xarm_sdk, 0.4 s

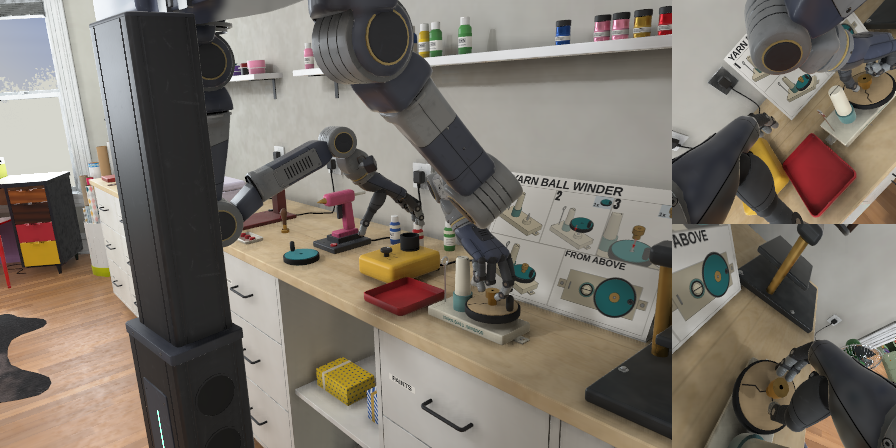R 472 -158 88, 0 0 -100, -18 -98 0, 36, tips 15 21 124, 24 72 125, 6 72 125, -10 40 66, -21 39 60. L 435 76 186, 0 0 -100, -94 35 0, 96, tips 15 26 115, 21 -120 115, 4 -121 116, -13 -121 113, -28 -116 93. Base. Camera -427 -718 522, 64 73 -26, 74 -67 -6
right.set_servo_cartesian([472.3, -157.6, 88.3, 179.8, 0.2, -10.6])
right.set_gripper_position(315)
right.move_thumb(14.9, 21.5, 124.2)
right.move_index(23.8, 71.6, 125.0)
right.move_middle(6.0, 72.4, 124.9)
right.move_ring(-10.0, 40.1, 66.1)
right.move_little(-21.4, 38.9, 59.5)
left.set_servo_cartesian([435.4, 76.0, 185.8, 179.9, 0.2, -110.7])
left.set_gripper_position(850)
left.move_thumb(15.1, 26.1, 114.8)
left.move_index(21.0, -119.6, 115.3)
left.move_middle(3.9, -120.8, 116.3)
left.move_ring(-12.5, -121.1, 112.6)
left.move_little(-27.9, -116.0, 93.3)
base.move(0.0, 0.0, 0.0)

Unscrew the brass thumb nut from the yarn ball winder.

right.set_servo_cartesian([473.1, -157.8, 85.7, 180.2, 0.0, -38.6])
right.set_gripper_position(316)
right.move_thumb(15.0, 20.9, 124.0)
right.move_index(23.5, 71.1, 124.7)
right.move_middle(6.0, 72.1, 124.6)
right.move_ring(-10.2, 40.3, 65.5)
right.move_little(-21.1, 38.9, 58.9)
left.set_servo_cartesian([435.3, 75.8, 185.8, 179.9, 0.2, -110.7])
left.move_thumb(15.1, 26.3, 114.7)
left.move_index(20.9, -119.7, 115.2)
left.move_middle(3.9, -121.0, 116.2)
left.move_ring(-12.6, -121.4, 112.2)
left.move_little(-28.1, -117.4, 91.9)
base.move(-0.2, 0.1, 0.0)
